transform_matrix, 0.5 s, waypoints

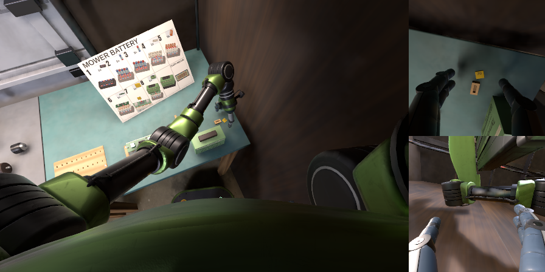R 0 -228 1158, -13 -2 99, -99 3 -13, 126, tips 0 -75 146, 12 74 147, -12 74 147. L 484 -151 903, 0 0 -100, -93 -36 0, 82, tips 0 50 152, 12 -49 153, -12 -48 153. Base. Head -7 68. Camera 87 -8 1677, 37 -4 -93, -12 -99 0
right matrix: 0.023 -0.991 -0.131 0.000 0.999 0.025 -0.020 -0.228 0.023 -0.130 0.991 1.158; gripper: 0.126; thumb: 0.000 -0.075 0.146; index: 0.012 0.074 0.147; middle: -0.012 0.074 0.147
left matrix: 0.359 -0.933 0.000 0.484 -0.933 -0.359 0.001 -0.151 -0.001 -0.001 -1.000 0.903; gripper: 0.082; thumb: 0.000 0.050 0.152; index: 0.012 -0.049 0.153; middle: -0.012 -0.048 0.153
base: 0.000 0.000 0.000
head: -0.120 1.191

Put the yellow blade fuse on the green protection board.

right matrix: 0.023 -0.991 -0.130 0.000 0.999 0.025 -0.019 -0.228 0.022 -0.129 0.991 1.157
left matrix: 0.359 -0.934 0.001 0.484 -0.934 -0.359 0.002 -0.151 -0.001 -0.002 -1.000 0.903; gripper: 0.126; thumb: 0.000 0.070 0.145; index: 0.012 -0.068 0.147; middle: -0.012 -0.069 0.147
head: -0.121 1.189
